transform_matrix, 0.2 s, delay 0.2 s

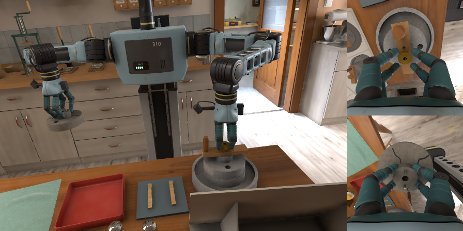R 309 -337 964, 0 0 -100, -98 18 0, 26, tips 19 -21 130, 19 22 131, -19 25 131, -19 -24 131. L 500 243 913, 0 0 -100, -99 11 0, 24, tips 19 20 131, 19 -20 131, -19 -20 131, -19 20 131. Base. Camera 1075 114 1288, -90 -3 -43, 0 100 -7
right matrix: -0.177 -0.984 0.001 0.309 -0.984 0.177 0.000 -0.337 0.000 -0.001 -1.000 0.964; gripper: 0.026; thumb: 0.019 -0.021 0.130; index: 0.019 0.022 0.131; middle: -0.019 0.025 0.131; ring: -0.019 -0.024 0.131
left matrix: -0.108 -0.994 0.001 0.500 -0.994 0.108 0.002 0.243 -0.002 0.000 -1.000 0.913; gripper: 0.024; thumb: 0.019 0.020 0.131; index: 0.019 -0.020 0.131; middle: -0.019 -0.020 0.131; ring: -0.019 0.020 0.131
base: 0.000 0.000 0.000

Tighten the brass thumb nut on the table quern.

right matrix: -0.177 -0.984 0.002 0.308 -0.984 0.177 0.000 -0.336 0.000 -0.001 -1.000 0.967; gripper: 0.011; thumb: 0.017 0.002 0.121; index: 0.022 -0.018 0.107; middle: -0.016 -0.016 0.107; ring: -0.017 0.019 0.103
left matrix: 0.798 -0.603 0.004 0.499 -0.603 -0.798 -0.003 0.243 0.005 0.000 -1.000 0.915; gripper: 0.022; thumb: 0.019 0.019 0.131; middle: -0.019 -0.019 0.131; ring: -0.019 0.019 0.131
